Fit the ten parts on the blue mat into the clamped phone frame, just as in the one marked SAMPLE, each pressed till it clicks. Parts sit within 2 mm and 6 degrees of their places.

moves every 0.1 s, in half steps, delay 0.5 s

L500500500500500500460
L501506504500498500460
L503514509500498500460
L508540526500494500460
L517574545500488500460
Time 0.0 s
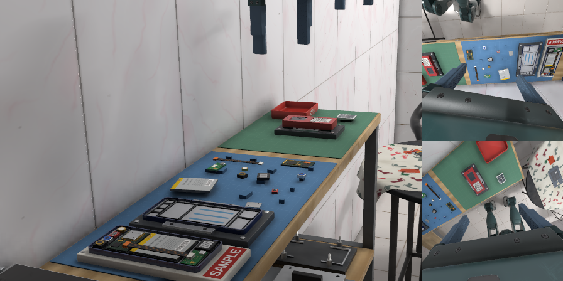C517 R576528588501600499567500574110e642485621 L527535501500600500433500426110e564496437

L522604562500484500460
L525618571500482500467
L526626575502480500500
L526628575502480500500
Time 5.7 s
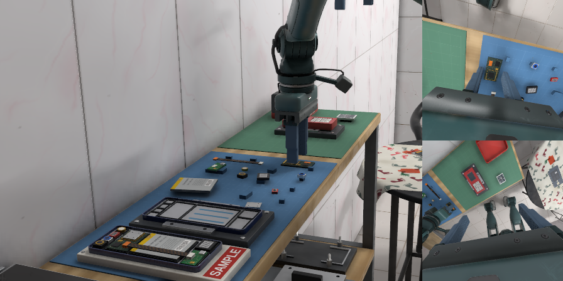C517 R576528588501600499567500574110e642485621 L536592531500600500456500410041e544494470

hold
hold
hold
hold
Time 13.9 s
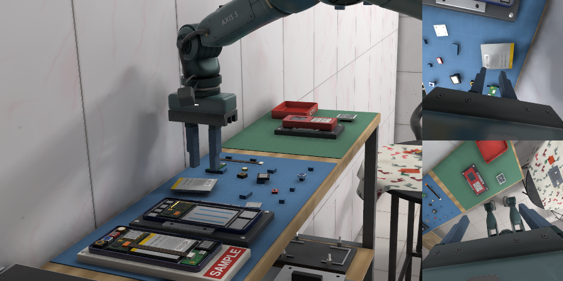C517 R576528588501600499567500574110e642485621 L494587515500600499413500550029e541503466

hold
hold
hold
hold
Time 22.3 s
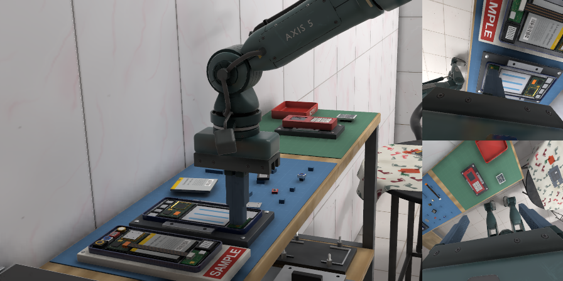C517 R576528588500600499567500574110e642485621 L505590456499600500409499542000e567501432

L517498572500490500500e487488516
L526500604500484500500
L532502623500480500500
L532502627500480500500
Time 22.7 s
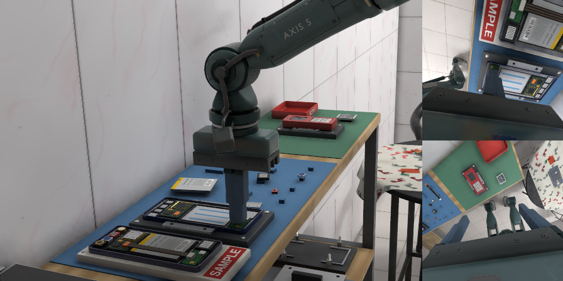C517 R575529588501600499567500574110e641485621 L505588456500600500409500541000e568499432

L529504618502482500500e455532525
L527506610502482500500e455532529
L525506595502482500500e455524539
L521508584502486500500e462498546
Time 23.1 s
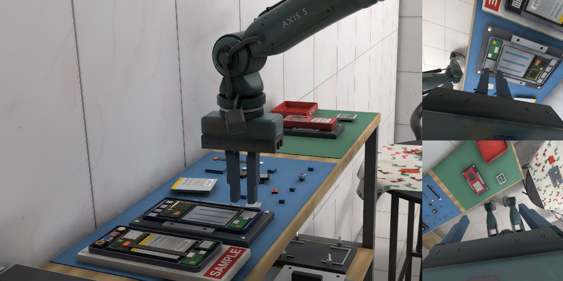C517 R576528588501600499567500574110e642485621 L509587474500600499405500533025e563499436

L514508561502490500500e472488544
L507506532
L500502510
hold
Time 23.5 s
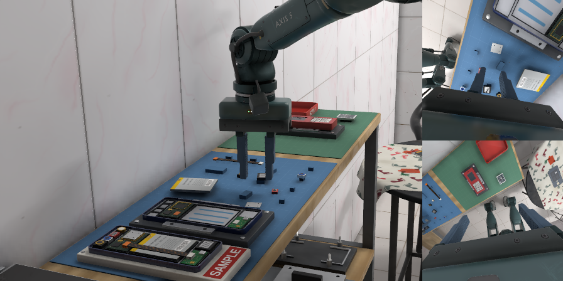C517 R576528588501600499567500574110e642485621 L516588499500600499402500520031e553505443

L500500500
hold
hold
hold
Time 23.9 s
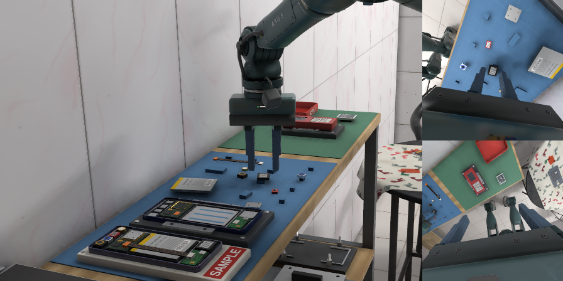C517 R576529588501600499567500574110e642486621 L518589510500600499401500513031e549503449

L500502500
L500506500
L500512500500500498500
L500516500
L500512500
L500508502
hold
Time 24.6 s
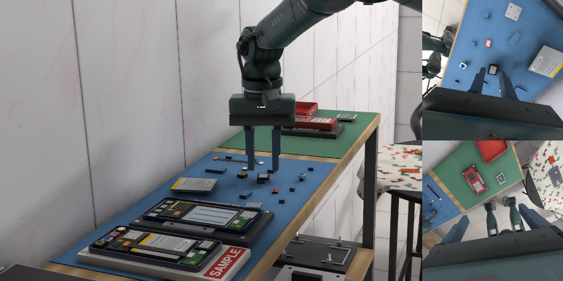C517 R576528588501600499567500574110e642486621 L518590510500600500401500514031e549503449

L498500500
hold
L500500500500498500488
hold
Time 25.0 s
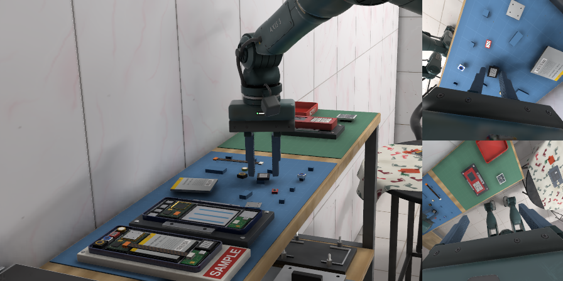C517 R576528588501600499567500574110e642486621 L518592510501600500401501514031e548504450

hold
hold
hold
L500500498500500500497
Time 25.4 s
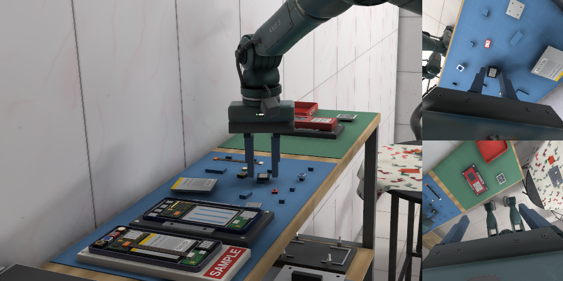C517 R576528588501600499567500574110e642486621 L518592510500600500401501514031e548504450

hold
L500500500
hold
L500498500
L500494500
L499484494500502500500
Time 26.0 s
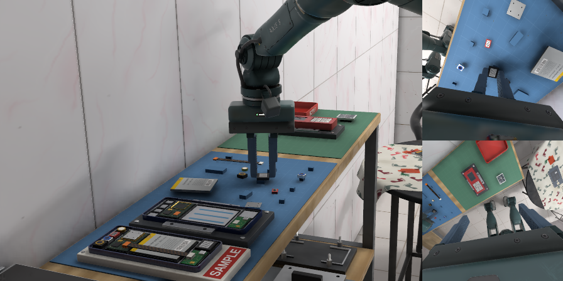C517 R576528588501600499567500574110e642486621 L518593510500600500401501513021e548504450

L495472479500504500500
L489472456500510500500e529498460
L484480426500516500500e540488456
L479490403500518500500e549486451
L477496393498520500500e550482457
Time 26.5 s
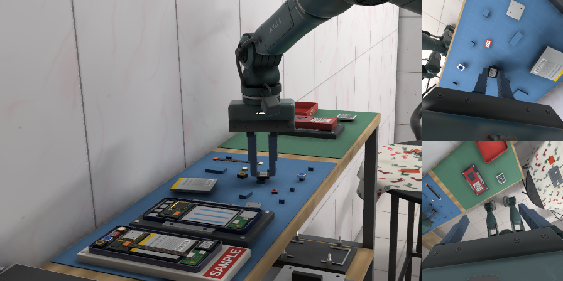C517 R576529588501600499567500574110e642486621 L518591509500600500401500513021e549504449

L478502389498522500500e543478471
L477506391498522502500
L480506399498518502500
L483508418498516500500
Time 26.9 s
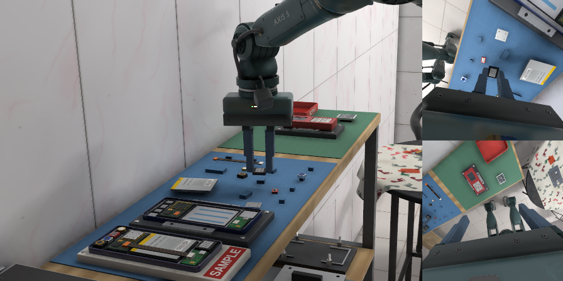C517 R576528588501600499567500574110e642485621 L515586495500600501403500523021e557503439

L488508447498512500500
L494506475
L499502492
hold
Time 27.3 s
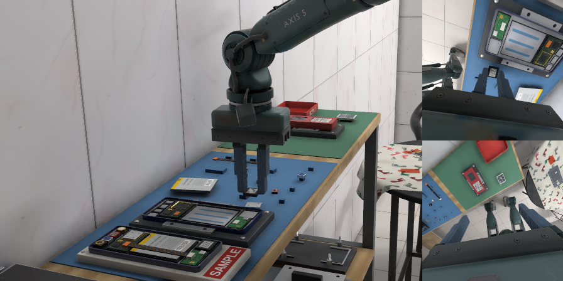C517 R576528588501600499567500574110e642485621 L510587471500600500407500538021e566499434

L500500500
hold
hold
hold
